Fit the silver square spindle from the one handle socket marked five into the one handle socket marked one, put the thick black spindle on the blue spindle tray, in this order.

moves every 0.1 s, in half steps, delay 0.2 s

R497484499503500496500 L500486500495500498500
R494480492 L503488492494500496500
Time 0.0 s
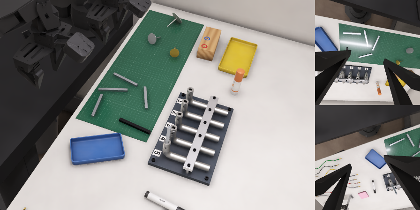C547 R451663419499600499540501592066 L482670471500600502541499591066

R487474482505500496500 L508490480494500492500
R475472461 L518496460490500485500
R462466440505498493500 L526502439486500476500
R449468418 L535510421482500467500
R441476402 L542516408479498461500
R437482393 L549520399477498458500
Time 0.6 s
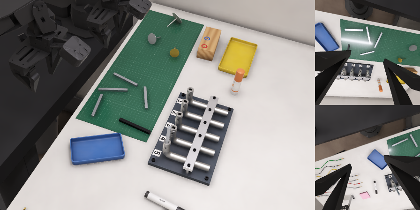C547 R448663415498600499540502592066 L484672467505600499541498591066

R437484388 L551520393476498456500
R439486392502502495500 L551518393476500456500
R443488401 L549518394476500456500
R452490419 L549516394478500455500
R463490442 L549516394477498453500
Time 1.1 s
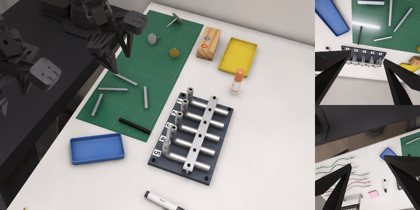C547 R436662396499600499539501592066 L492678449532594488539499592066

R474488464 L549514394477500453500
L549512394476500454500
L549508399477500458500
L545504405478500459500
L537498420482500467500
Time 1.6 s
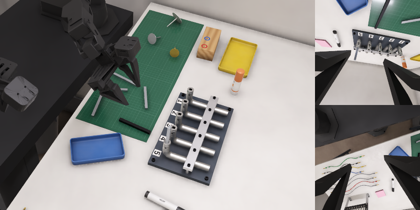C547 R429662385499600499540501592066 L502686429558579478537499593066

L526492439485502474500
L516484459489502481500
hold
hold
hold
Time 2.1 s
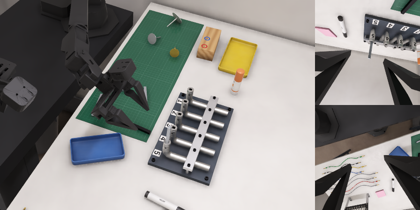C547 R429662385499600499540501592066 L508690415572563472537500593066

L501478493494500496496
L511490495
L523506498496498495488
L546526498493494495500
L569542500489492492488
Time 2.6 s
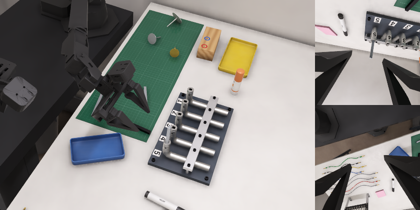C547 R429662385499600499540501592066 L509690414574561471536500593062

L587542496485490492500
L592534489484492490495
L577524485
L554508483491498495500
L528492484
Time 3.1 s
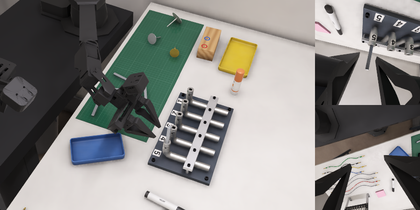C547 R429662385499600499540501592066 L520700413577557472532504595033

L511482486492502497467
hold
hold
hold
hold
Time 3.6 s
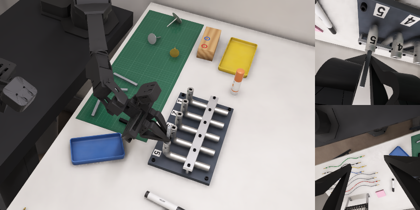C547 R429662385499600499540501592066 L527704412578556472531505595007

hold
L503472492495500498500
L500464491
L500434491491500495500
L498402492486500494500
L498386492485500492500
L497374493
R498488496 L498370492485502492500
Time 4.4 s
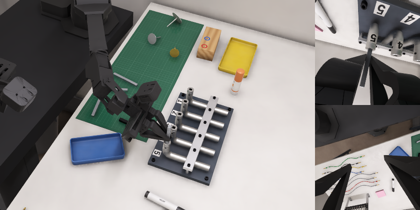C547 R429662385499600499540501592066 L527703412578556472530505595007

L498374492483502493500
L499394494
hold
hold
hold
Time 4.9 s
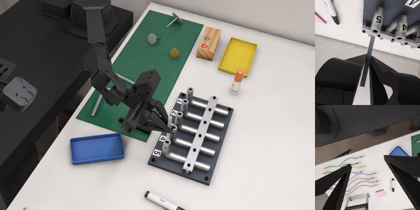C547 R429662385499600499540501592066 L527694411579554471531505595007

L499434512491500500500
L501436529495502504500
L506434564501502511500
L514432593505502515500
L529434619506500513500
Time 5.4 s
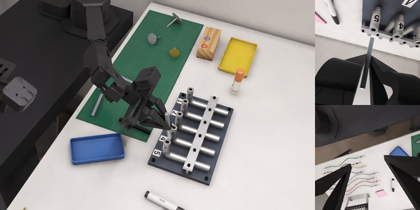C547 R429662385499600499540501592066 L526693413578556471532505595007

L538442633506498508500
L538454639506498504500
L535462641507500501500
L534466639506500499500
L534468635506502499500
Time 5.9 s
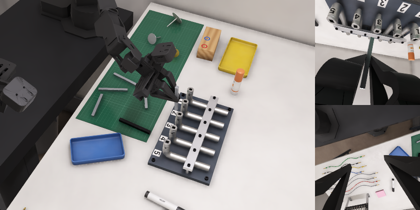C547 R429662385499600499540501592066 L532690440572566479531497595007

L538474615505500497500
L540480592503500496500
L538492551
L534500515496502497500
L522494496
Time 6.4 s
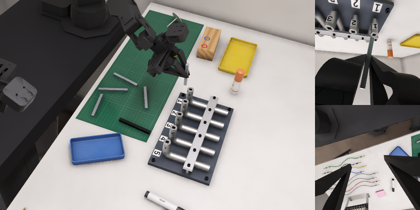C547 R429662385499600499540501592066 L539692460571568484530491595007

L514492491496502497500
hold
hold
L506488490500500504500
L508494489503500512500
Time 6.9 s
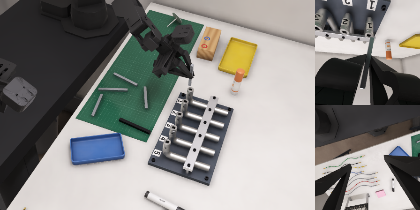C547 R429662385499600499540501592066 L542694462571568484531491595007

L512498488503498512500
L514496489
L516494488
L516492488
L516490488
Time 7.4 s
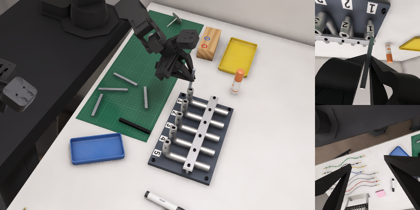C547 R429662385499600499540501592066 L543697460567573486531490594007

L514490489496500497500
L512490488
L509492487496498500500
L506492486
L504488485
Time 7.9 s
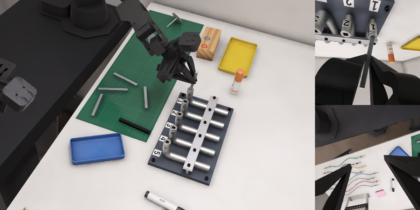C547 R429662385499600499540501592066 L544697459567573486532489594007

L499480494489498496500
L496472502481498494500
L495472509473498491500
L493474512469498491500
L494476512471500490500
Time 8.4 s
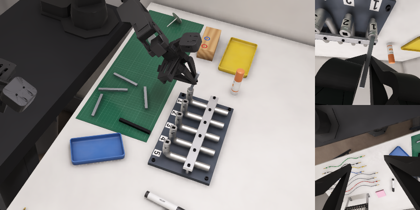C547 R429662385499600499540501592066 L545697459567572485530492595007

L494480510475502490500
L493480508482502491500
L493480503
L494480501
hold
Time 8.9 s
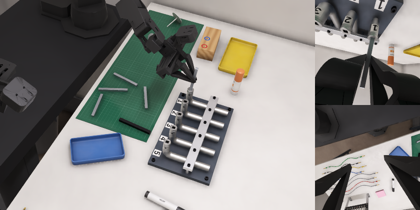C547 R429662385499600499540501592066 L545697461571566475528506596007

hold
L496472500496502495500
L497466499494500492500
L498466501493500490500
L496468502495502489500
L496470502495502489500
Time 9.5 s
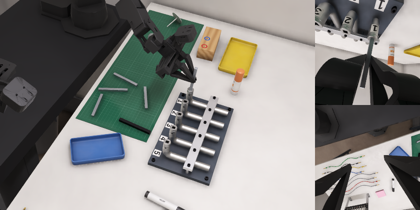C547 R429662385499600499540501592066 L545698461572565474528506596007

L496476502495502489500
L496498502499502494500
L499522503501502497500
L499534503503502501500
L499542503
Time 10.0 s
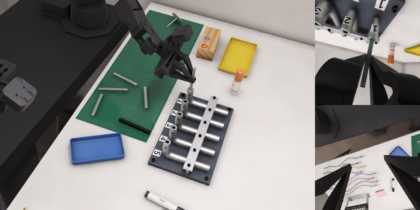C547 R429662384499600499540501592066 L544698462575561474528506596007

L499536503
L501528502
L501520502503500501500
hold
L499514503
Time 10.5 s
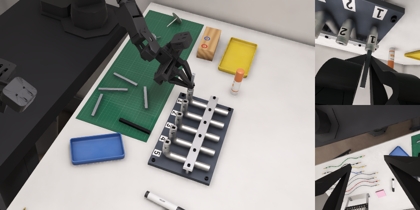C547 R429662384499600499540501592066 L544704462574561474529506596007

hold
L499512503503500501513
L500504500500500500500
L499496498500502500524
L501482497
L501478497496502497504
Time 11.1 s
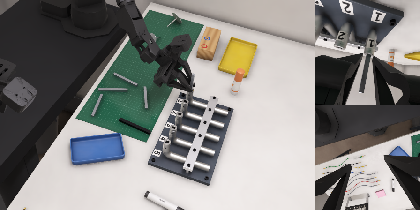C547 R429662384499600499540501592066 L544705462574562475529505596032

L496460500494500496500
L487442504493498495509
L467424509
L446418513493500495517
L419434517496504500500
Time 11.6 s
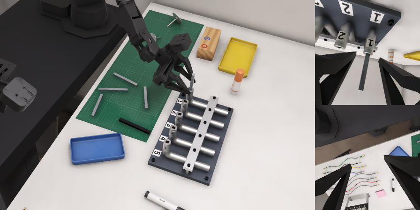C547 R429662384499600499540501592066 L543703463575562475528505596046

L402456514498506505503
L395482489501506511500
L395502458503508514500
L397510434503508516500
L400512422502510517500
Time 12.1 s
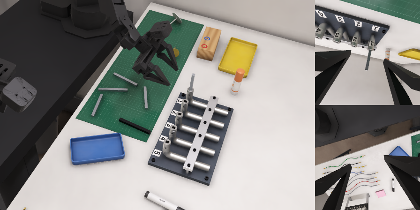C547 R429662384499600499540501592066 L527699464571565474531504595066

L404518416503508516500
L405518415502508517500
L412518418503506514500
L420516426502506513500
L438512441500504509500
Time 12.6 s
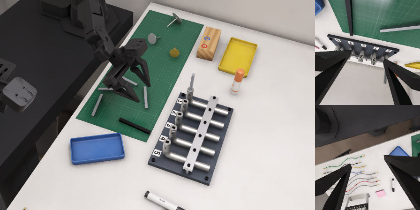C547 R429662384499600499540501592066 L507704450561574473536504593066

L456506459499504507500
L476498474
hold
hold
hold
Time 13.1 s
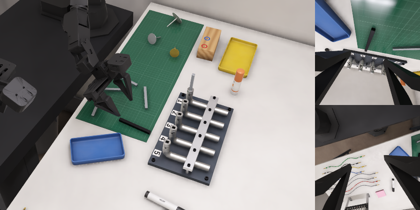C547 R429662384499600499540501592066 L496709442556579473539504592066

L505498493497500499490
L511516495499500498466
L522538491
L533556486497500499494
L541554480495500498500
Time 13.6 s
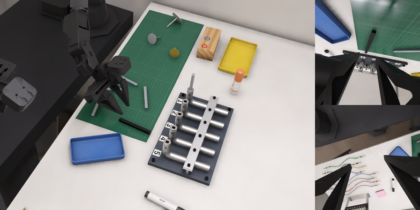C547 R429662384499600499540501592066 L496711442556579473539504592032

L542542473
L538522473492500497500
L529508473
L519498480
hold
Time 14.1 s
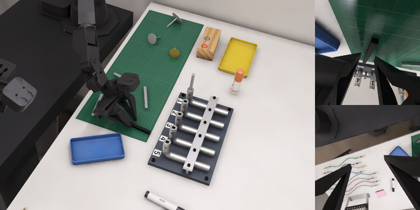C547 R429662384499600499540501592066 L503722439556578473538504592027

hold
L510490488496500500472
hold
hold
R500490500501500497500 L501480493495500498500
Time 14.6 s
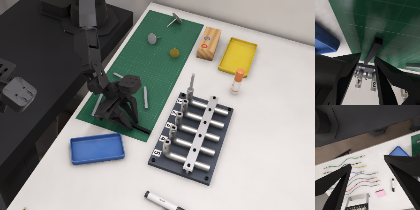C547 R429662384499600499540501592066 L504723438556578472539505592013

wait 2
L500480496
hold
L500476496
L501458493
L499434489493500499500
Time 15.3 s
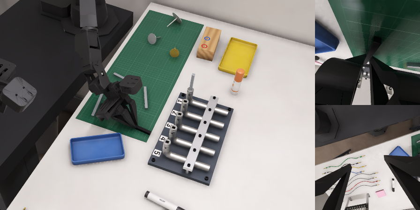C547 R429662384499600499540501592066 L504723438556578472538505592008

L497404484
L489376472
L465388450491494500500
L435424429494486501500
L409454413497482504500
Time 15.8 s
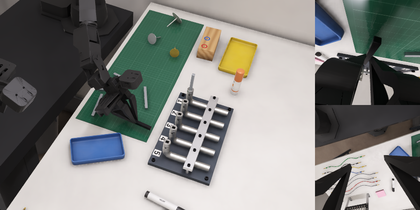C547 R429662384499600499540501592066 L504716437556578474538503592008

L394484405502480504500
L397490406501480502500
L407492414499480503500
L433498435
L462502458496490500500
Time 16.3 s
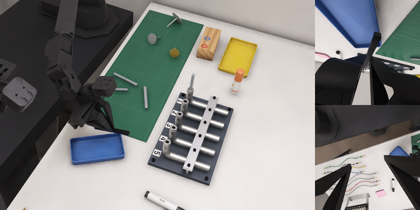C547 R429662384499600499540501592066 L486711422558580482526503596008

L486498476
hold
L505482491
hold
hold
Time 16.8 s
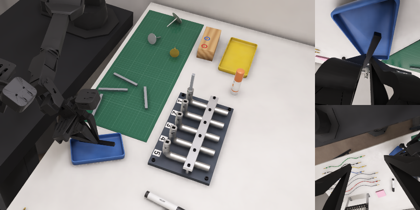C547 R429662384499600499540501592066 L479715415558580486521502598008

L504484494495500503500
L502490495496500506500
L501500497497500512500
L502508499497500517500
L504520503500498518500
L505526506501498515500
L504524505501498511500
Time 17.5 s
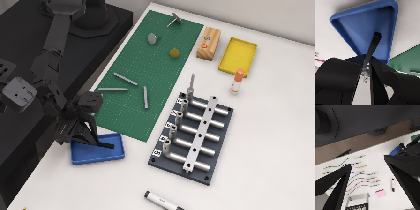C547 R429662384499600499540501592066 L479718416552584486521503598008

L501518502
L502506499
hold
L501496497
hold
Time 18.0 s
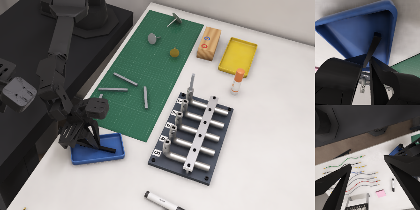C547 R429662384499600499540501592066 L479723417548587488520503598008

L499494498498500501510
L499490498498500501508
L499482498
L498456496494500501500
L496424495489500501504
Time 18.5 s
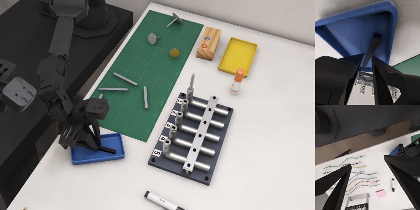C547 R429662384499600499540501592066 L479723417548587488520503598016

L493396495487500502500
L492370497487500500518
L490358507489502501500
L490354520491502500521
L491354531
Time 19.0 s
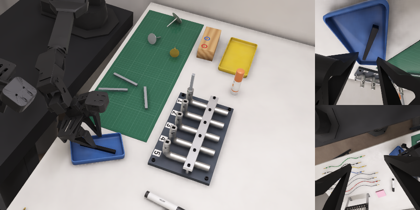C547 R429662384499600499540501592066 L479716418547587488520503598037

L492362539493502499508
L493386537
L496408529
L497432517
L498446510
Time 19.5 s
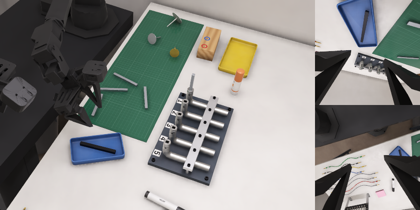C547 R429662384499600499540501592066 L477697424547587488521503598066

hold
hold
hold
hold
hold
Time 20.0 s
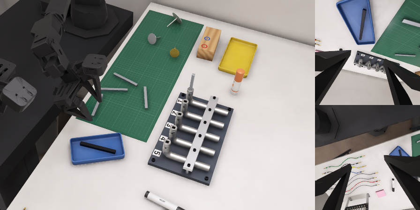C547 R429662384499600499540501592066 L477695425547587488521502598066

hold
hold
hold
hold
hold
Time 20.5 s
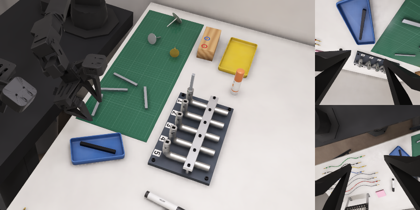C547 R429662384499600499540501592066 L477695425547587488521502598066

hold
L498456501491500500500
hold
hold
hold
hold
hold
hold
hold
hold
hold
hold
hold
hold
L498458501
hold
hold
hold
hold
hold
hold
hold
hold
hold
R500492500
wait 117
done
